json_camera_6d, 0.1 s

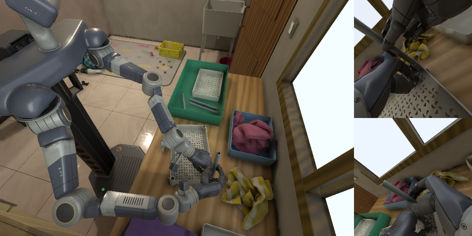R 148 195 638, 33 -54 77, 94 27 -21, 9, tips 14 35 124, 24 58 125, 6 59 125, -10 40 61, -21 40 55. L 116 246 746, 13 69 71, -95 -12 29, 0, tips 15 -46 123, 25 -53 126, 7 -54 125, -10 -41 62, -22 -39 57. Base. Camera 788, 1 -64 -76
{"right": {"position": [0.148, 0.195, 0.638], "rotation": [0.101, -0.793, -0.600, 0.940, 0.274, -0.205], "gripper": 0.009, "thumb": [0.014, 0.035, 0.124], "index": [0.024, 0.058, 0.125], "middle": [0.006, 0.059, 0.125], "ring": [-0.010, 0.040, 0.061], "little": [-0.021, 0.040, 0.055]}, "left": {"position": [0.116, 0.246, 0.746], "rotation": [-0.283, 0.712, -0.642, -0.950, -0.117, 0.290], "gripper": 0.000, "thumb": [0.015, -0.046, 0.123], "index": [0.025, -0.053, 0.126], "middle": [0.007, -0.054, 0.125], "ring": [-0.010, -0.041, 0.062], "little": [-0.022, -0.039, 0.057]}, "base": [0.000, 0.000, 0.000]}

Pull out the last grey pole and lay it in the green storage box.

{"right": {"position": [0.149, 0.192, 0.634], "rotation": [0.098, -0.791, -0.604, 0.940, 0.274, -0.206], "gripper": 0.000, "thumb": [0.019, 0.066, 0.110], "index": [0.021, 0.044, 0.120], "middle": [0.005, 0.044, 0.118], "ring": [-0.010, 0.040, 0.058], "little": [-0.021, 0.040, 0.054]}, "left": {"position": [0.114, 0.253, 0.757], "rotation": [-0.280, 0.716, -0.639, -0.953, -0.124, 0.278], "gripper": 0.000, "thumb": [0.015, -0.046, 0.123], "index": [0.024, -0.050, 0.125], "middle": [0.006, -0.052, 0.125], "ring": [-0.010, -0.041, 0.062], "little": [-0.021, -0.039, 0.057]}, "base": [0.000, 0.000, 0.000]}
